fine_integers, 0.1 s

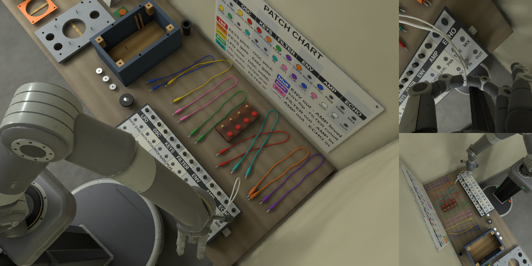R 351 -353 113, -1 -1 -100, -85 -53 1, 4, tips 0 -16 157, 30 105 171, 0 12 159, -30 102 173. Base. Camera 311 -425 1184, 23 22 -95, 66 -75 -2
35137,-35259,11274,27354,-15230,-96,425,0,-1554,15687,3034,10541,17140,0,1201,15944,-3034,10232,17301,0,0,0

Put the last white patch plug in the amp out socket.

35169,-35398,13431,27355,-15244,-136,0,0,-638,15138,3034,10109,17340,0,-452,14965,-3034,9821,17551,-19,0,4
